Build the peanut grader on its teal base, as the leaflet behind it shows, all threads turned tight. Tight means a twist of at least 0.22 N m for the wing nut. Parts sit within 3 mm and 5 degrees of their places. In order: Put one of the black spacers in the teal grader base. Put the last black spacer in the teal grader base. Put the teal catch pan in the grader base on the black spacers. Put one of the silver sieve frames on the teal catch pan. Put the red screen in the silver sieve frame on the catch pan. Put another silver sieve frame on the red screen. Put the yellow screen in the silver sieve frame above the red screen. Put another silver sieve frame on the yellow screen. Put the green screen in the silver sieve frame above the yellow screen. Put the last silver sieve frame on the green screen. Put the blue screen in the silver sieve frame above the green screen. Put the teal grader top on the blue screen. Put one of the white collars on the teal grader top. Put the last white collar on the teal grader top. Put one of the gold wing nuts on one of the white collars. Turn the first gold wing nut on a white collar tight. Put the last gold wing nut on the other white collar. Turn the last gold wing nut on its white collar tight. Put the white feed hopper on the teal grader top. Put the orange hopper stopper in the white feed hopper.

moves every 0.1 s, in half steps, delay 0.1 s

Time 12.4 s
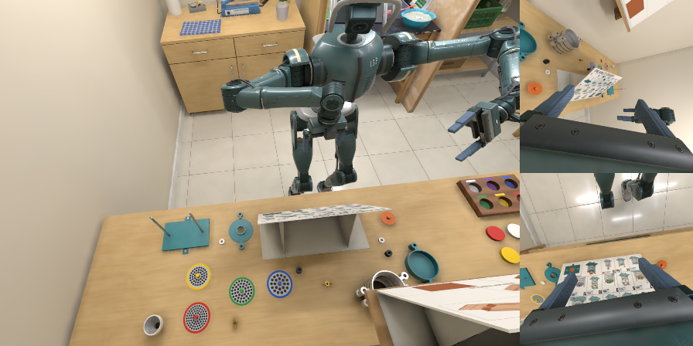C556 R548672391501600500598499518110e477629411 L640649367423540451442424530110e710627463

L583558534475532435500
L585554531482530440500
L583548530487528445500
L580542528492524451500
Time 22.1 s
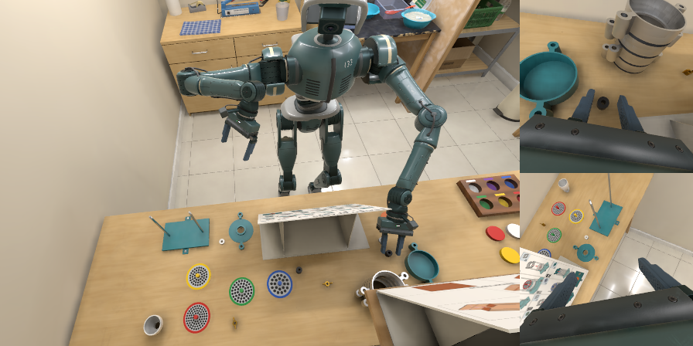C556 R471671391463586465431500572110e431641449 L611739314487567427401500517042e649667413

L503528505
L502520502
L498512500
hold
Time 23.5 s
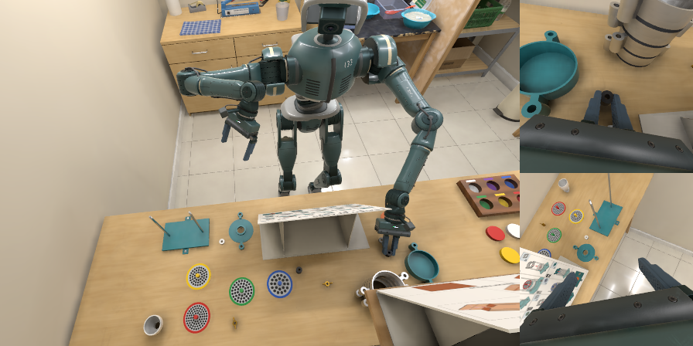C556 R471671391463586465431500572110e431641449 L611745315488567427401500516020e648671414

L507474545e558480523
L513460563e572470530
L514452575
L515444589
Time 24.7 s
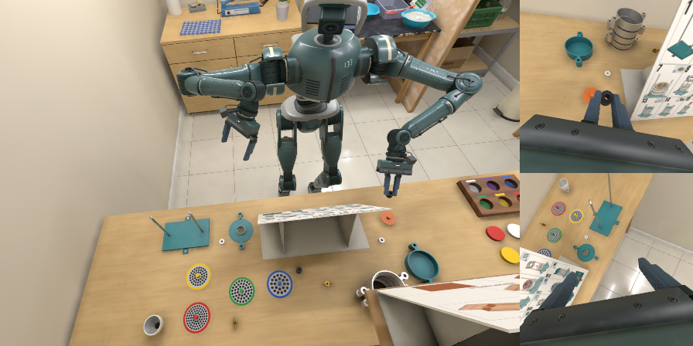C556 R471671391463586465431500572110e431641449 L613712364488567427401500517020e683655440

L393442518e439480425
L389450507e421476416
L385452500e403474418
L386456493
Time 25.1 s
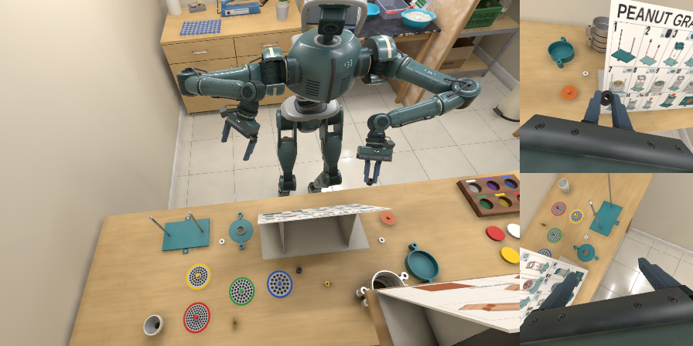C556 R471671391463586465431500572110e431641449 L591699369488567427401500517020e670650424

L385458489
L385460485
L384462483e385476459
L386462481
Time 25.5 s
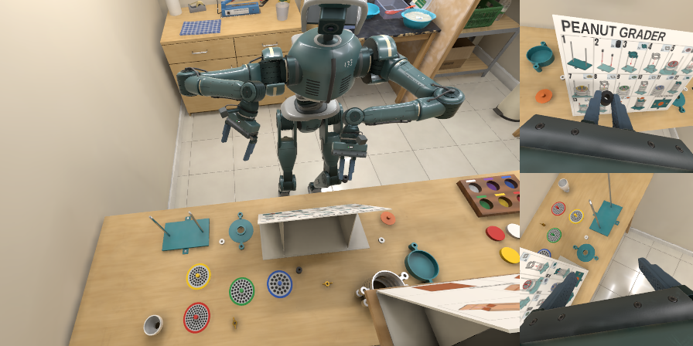C556 R471671391463586465431500572110e431641449 L565690367488567427401500516020e647647410

L388464481
L402470482
L419478484
L447484489
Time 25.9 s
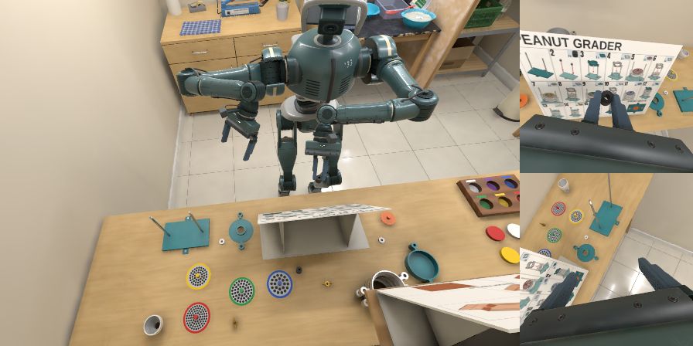C556 R471671391463586465431500572110e431641449 L541682363488567427401500516020e623643405

L468490492
L485496497
hold
hold
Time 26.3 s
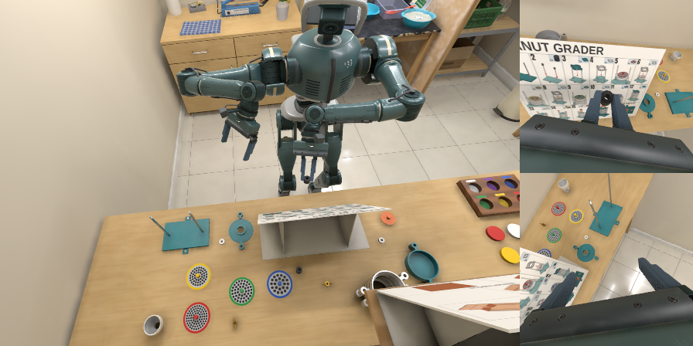C556 R471671391463586465431500572110e431641449 L533680361488567427401500517020e614642405

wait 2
B501499499
B504496495
L500500498 B508491490
B512486484
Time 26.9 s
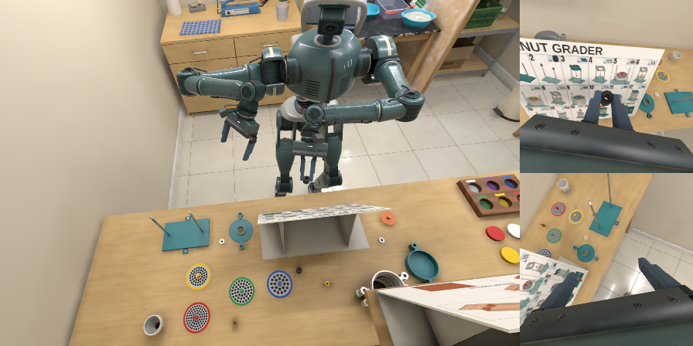C556 R470671391463586465431500573110e430641449 L532680361487567427401500517020e613642404

B515482479
B519478474
B522474470
B525471467
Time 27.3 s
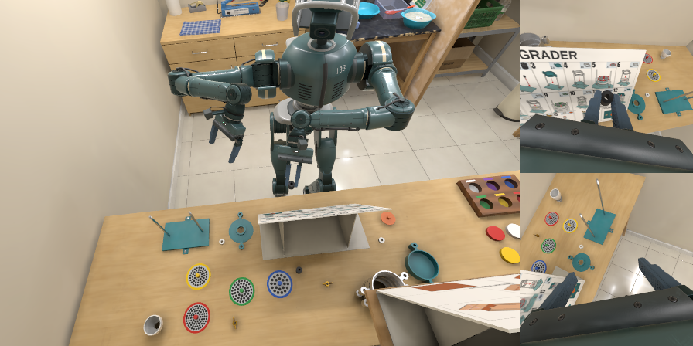C556 R457671389461586467436500577110e420641450 L516680356482567428403500523020e601642394

B527468463
B528465460
B529464459
B531463458
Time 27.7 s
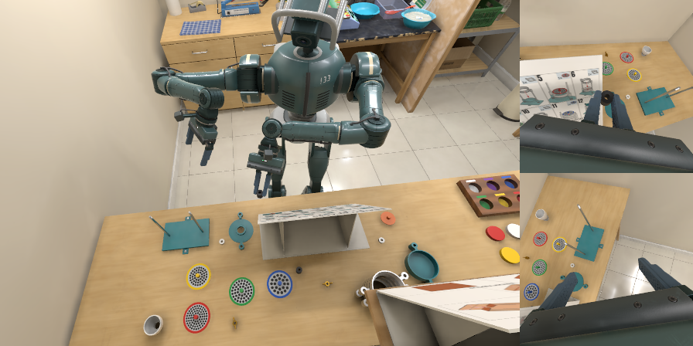C556 R433671388458586472445500584110e404641453 L488680348475567430406500534020e576642377

B531462457
B530462457
B530463458
B529465460
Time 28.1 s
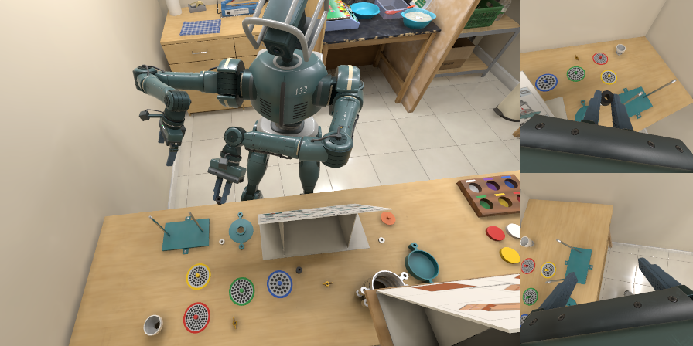C556 R405671391454586478457500590110e384641460 L454680344466567434411500546020e545642361

B528467462
B526469465
B523472468
B520476471
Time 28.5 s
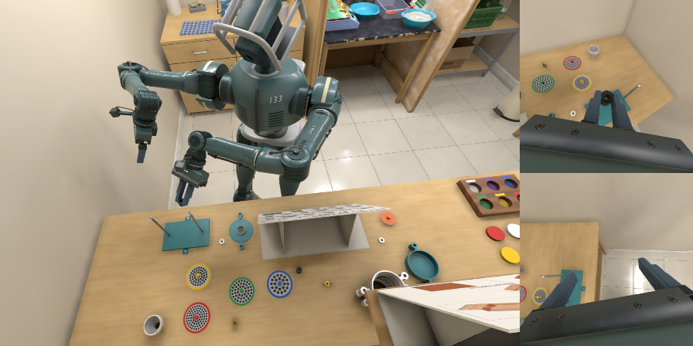C556 R380671397452586484468500595110e368641467 L424680344458567439417500556020e517642351

B517480477
B514484482
B510488486
B506493491
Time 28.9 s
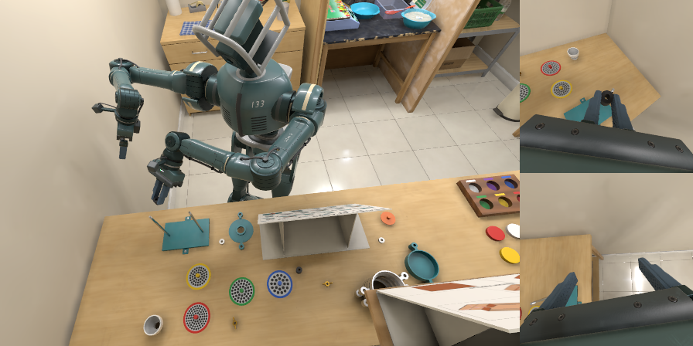C556 R365671402451586487475500597110e358641473 L405680346454567442422500562020e498642346

hold
hold
hold
hold
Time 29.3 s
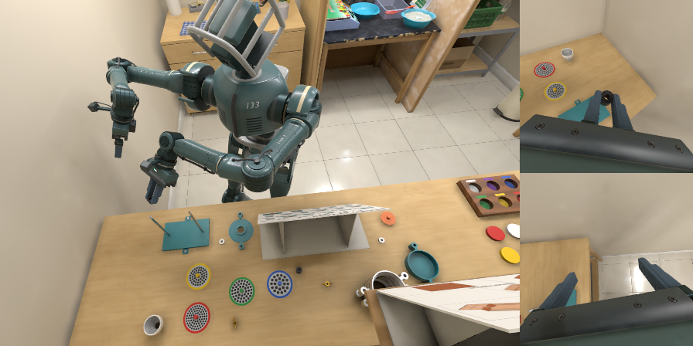C556 R363671403451586488476500597110e357641474 L401680347453567443423500564020e494642345

hold
L500510500
L501520501
L503530503
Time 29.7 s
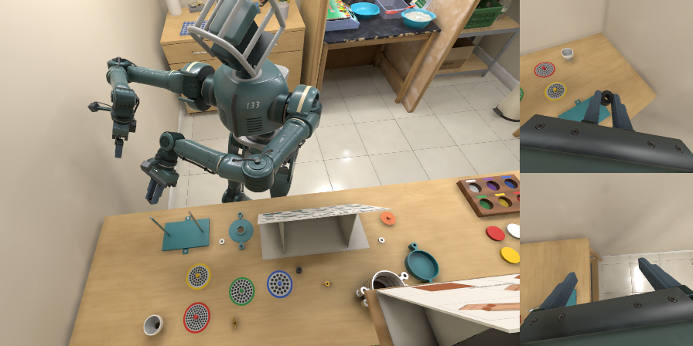C556 R363671404451586488476500597110e357641474 L401681347453567443423500564020e494642345

L503536503
L501530501
L501520501
hold
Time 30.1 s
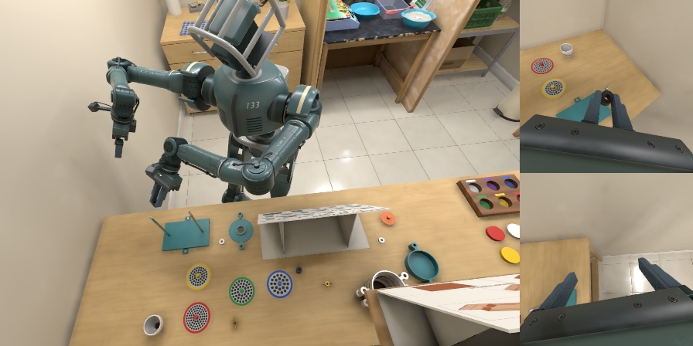C556 R363671403451586488476500597110e357641474 L401687348453567443423500564020e494646344

L500502500
hold
hold
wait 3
L484504485
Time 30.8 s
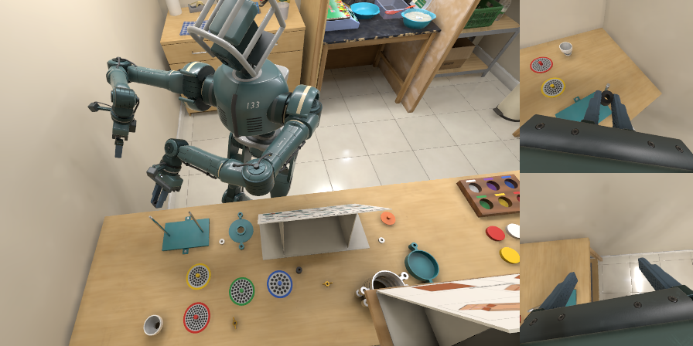C556 R363671403451586488476500597110e357641474 L402689348453567443423500564020e494647344

L468510467
L464514463
L470514470
L482514483
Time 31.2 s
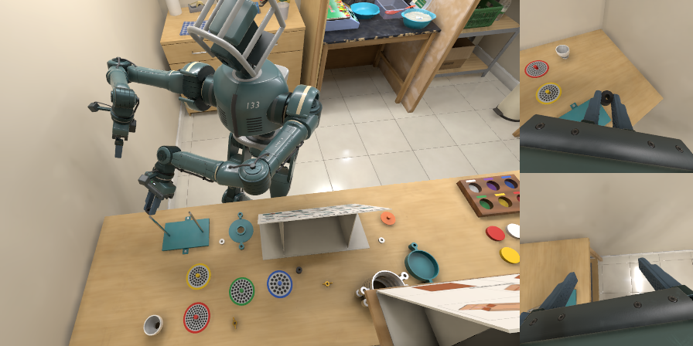C556 R362671403451586488476500597110e357641474 L395691341453567443423500564020e491648346

L493514495
L500514500
L501514499
L501510499
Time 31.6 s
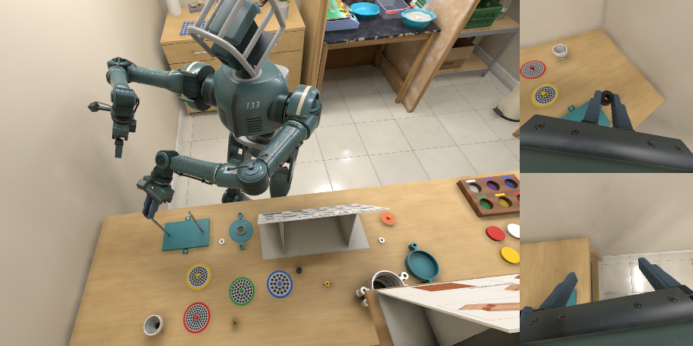C556 R363671403451586488476500597110e357641474 L394694340453567443423500564020e490650347

hold
hold
L500502500
L500496500
hold
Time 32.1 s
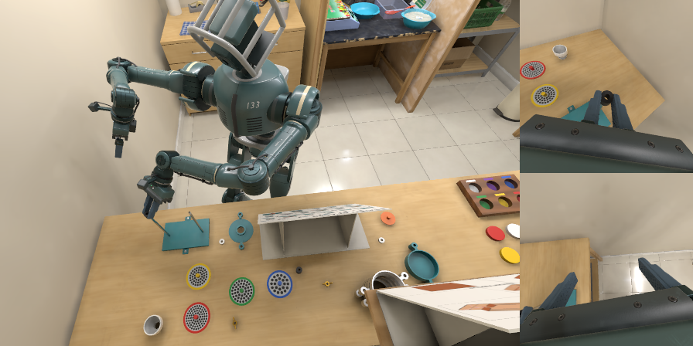C556 R363671403451586488476500597110e357641474 L394694340453567443423500564020e490650347

hold
hold
hold
L501504499
L501506499
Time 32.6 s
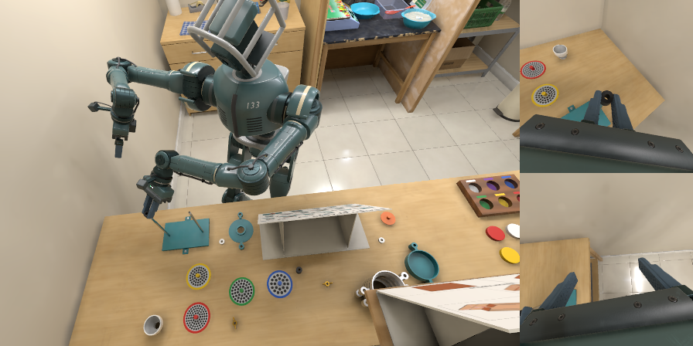C556 R363671403451586488476500597110e357641474 L394693340453567443423500564020e490650347

L500506500
L500506500
L499506501
L499506501
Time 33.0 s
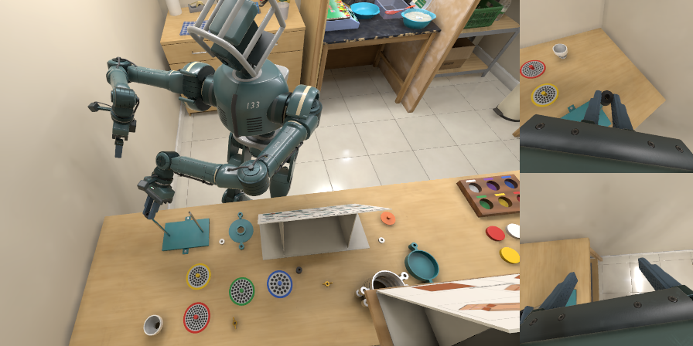C556 R363671403451586488476500597110e357641474 L394695340453567443423500564020e490651347

L499506501
L500506500
L500504500
L499504501
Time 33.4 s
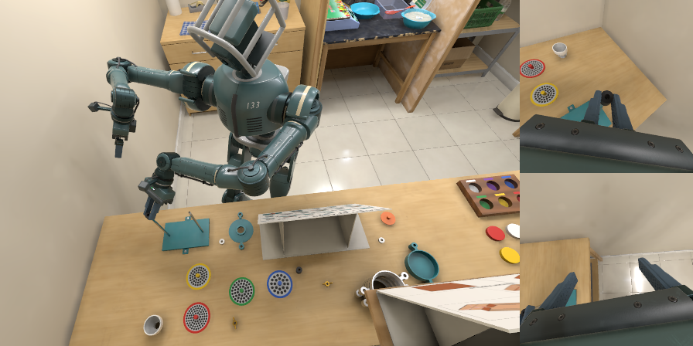C556 R363671403451586488476500597110e357641474 L394696340453567443423500564020e490651347

L499506501
L499506501
L499506501
hold
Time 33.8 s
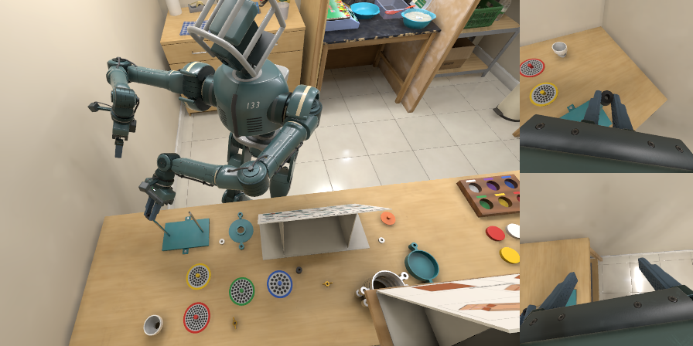C556 R363671403451586488476500597110e357641474 L394697340453567443423500564020e490652347

L499504501
L499506501
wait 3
L500506500
hold
L500506500501498499500
hold
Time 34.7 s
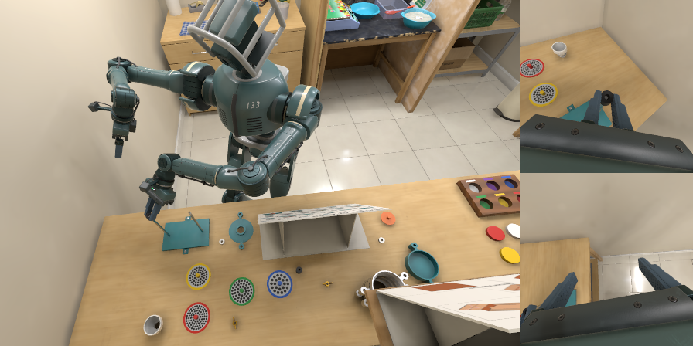C556 R363671404451586488476500597110e357641474 L394697340453567442423500564020e490652347

L501506499
hold
L500506500
hold
L500508500
hold
L501506501
hold
L503508500
L504506499
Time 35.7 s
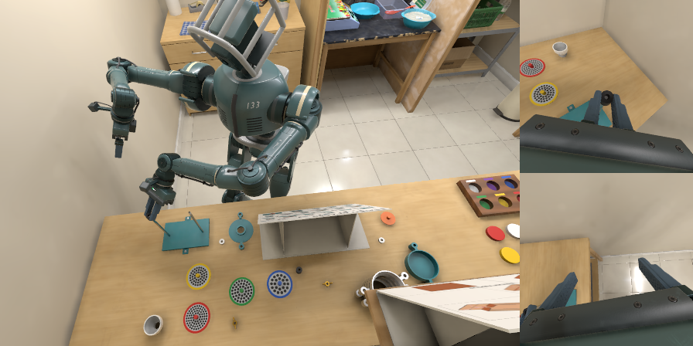C556 R363671403451586488476500597110e357641474 L394697340453567442422500563020e490652347

hold
L503508497
L500508494
hold
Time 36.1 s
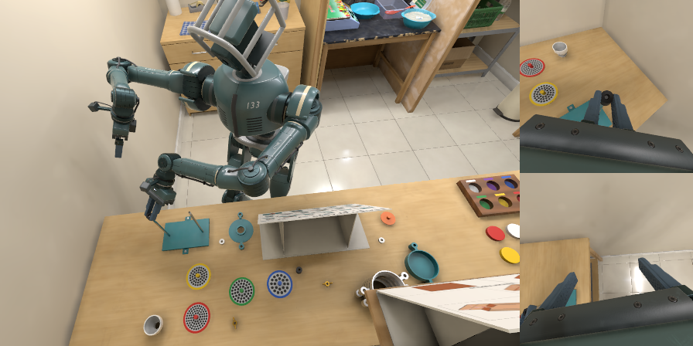C556 R363671404451586488476500597110e357641474 L394697340453567442422500563020e490652347

L499504496
L499500499
L500502497
L501504499
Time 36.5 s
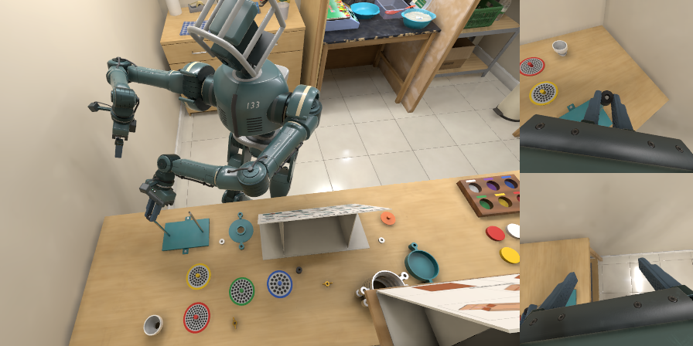C556 R363671404451586488476500597110e357641474 L394698340453567443422500563020e490653347

L500508500
L500508500
L500506500
L500506500
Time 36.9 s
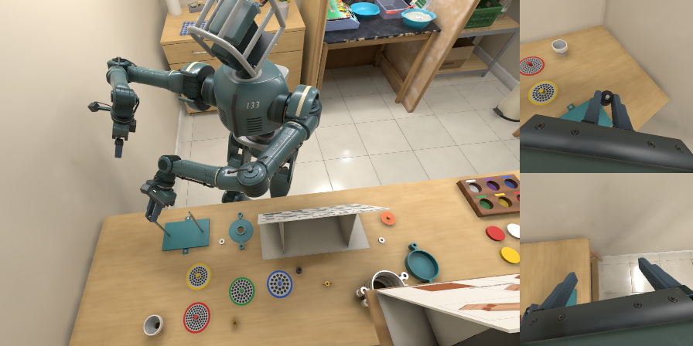C556 R363671403451586488476500597110e357641474 L394700340453567442422500563020e490653347

L500506500
L500506500
L500506500
L500504500
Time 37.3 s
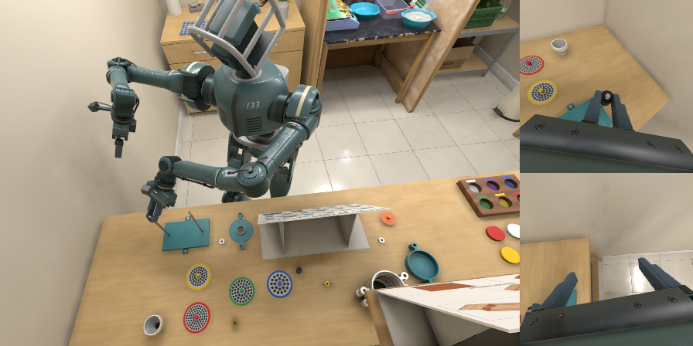C556 R363671403451586488476500597110e357641474 L394701340453567442422500563020e490654347

L500504500
L500506500
L500506500
L500506500
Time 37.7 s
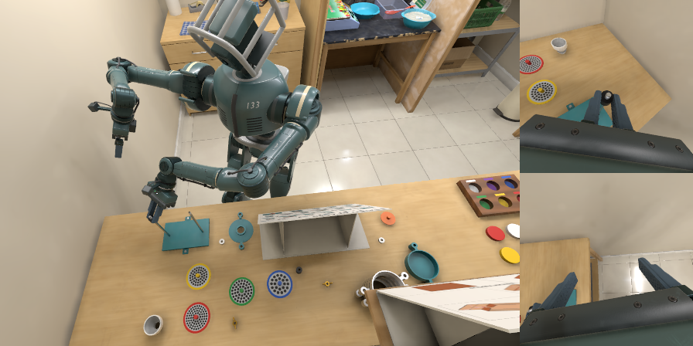C556 R363671403451586488476500597110e357641474 L394702340453567442422500563020e490655347

L500506500
L500506500
L499506499
L499506499
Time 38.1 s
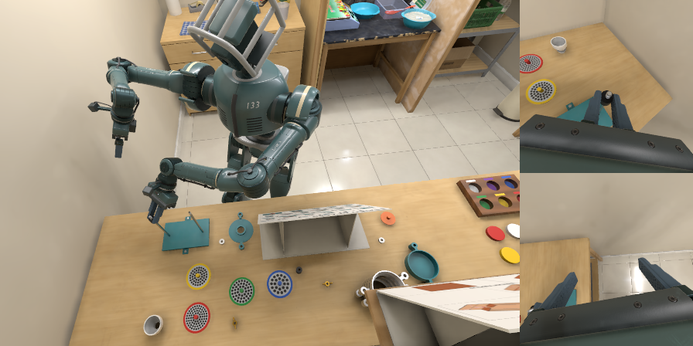C556 R363671404451586488476500597110e357641474 L394703340453567442422500563020e490655347

L500506500
L500506500
L500506500
L500506500
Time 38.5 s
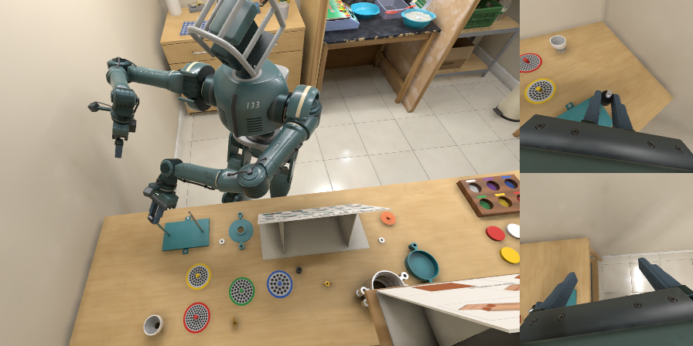C556 R363671403451586488476500597110e357641474 L394704340453567443422500563020e490656347

L500506500
L500504500
L500504500
L500506500
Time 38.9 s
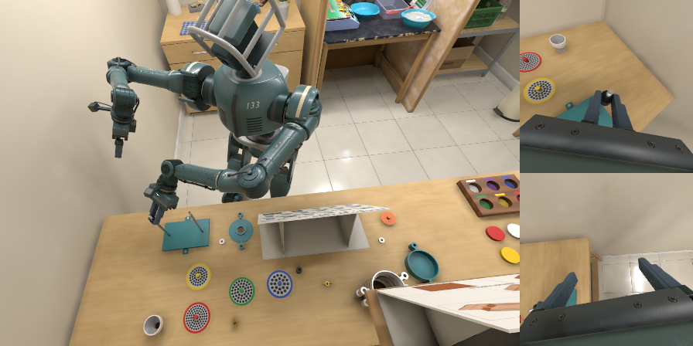C556 R363671403451586488476500597110e357641474 L394706340453567442422500563020e490657348

L500506500
L500506500
L500506500
L500506500
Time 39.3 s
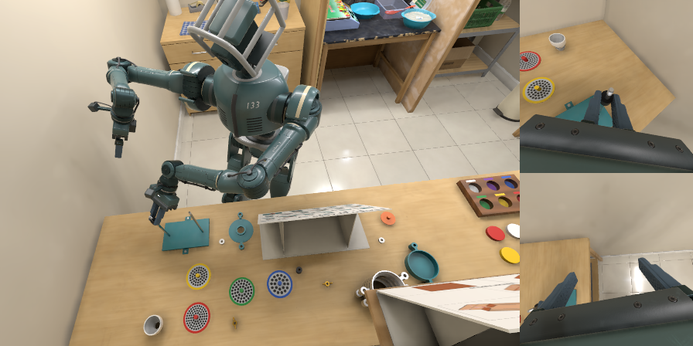C556 R363671403451586488476500597110e357641474 L394707340453567442422500563020e490657348

L500506500
L500506500
L500506500
L500506500
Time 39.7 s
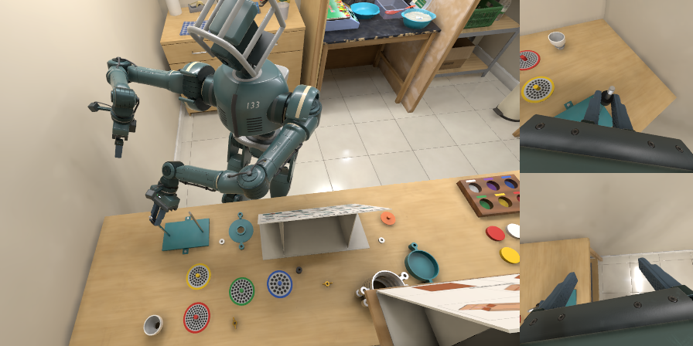C556 R363671403451586488476500597110e357641474 L394708340453567442422500563020e489658348

L500506500
L500504500
L500504500
L500506500
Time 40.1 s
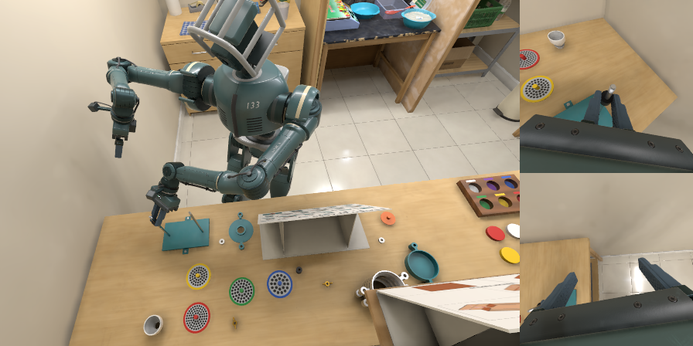C556 R363671403451586488476500597110e357641474 L394709340453567442422500563020e489659348

L500506500
L500506500
L500506500
L500506500
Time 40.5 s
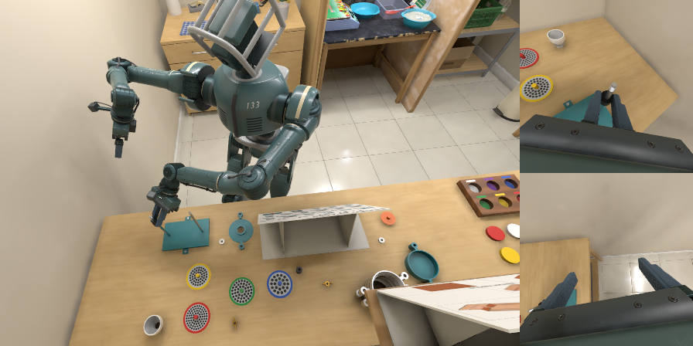C556 R363671403451586488476500597110e357641474 L394711340454567442422500563020e489660348

L500506500
L500506500
L500506500
L500506500
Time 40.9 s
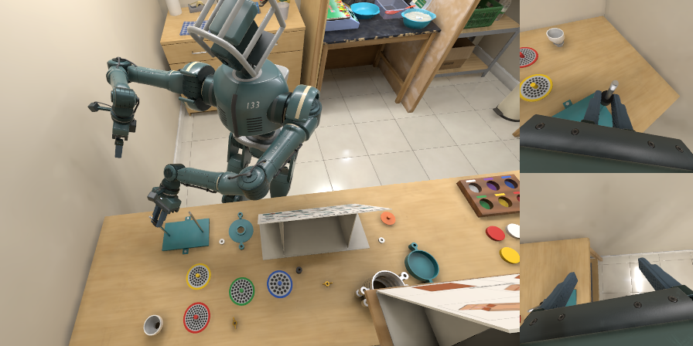C556 R363671403451586488476500597110e357641474 L394712340453567442422500563020e489660348

L500506500
L500504500
L500502500
hold
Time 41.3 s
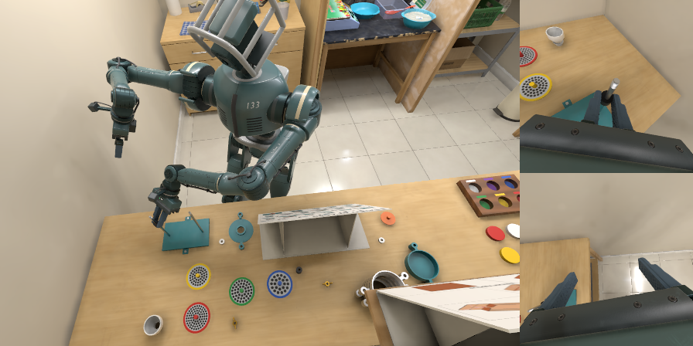C556 R363671403451586488476500597110e357641474 L394713340453567443422500563020e489661348

hold
hold
L500500500
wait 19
L500516500500502500500
L499534501
L500558500501502501500
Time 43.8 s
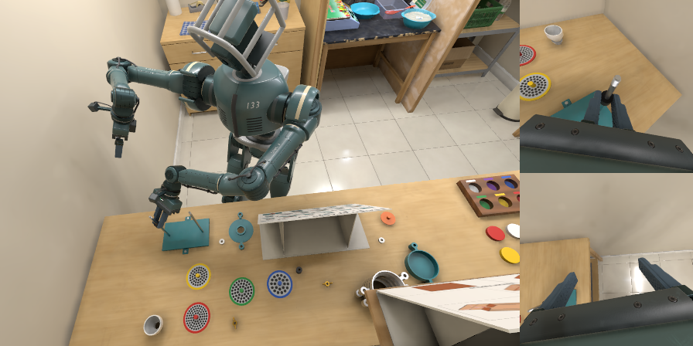C556 R363671404451586488476500597110e357641474 L394716340453567443423500563020e489662348

L499576501
L499582499
L499578501
L499564501
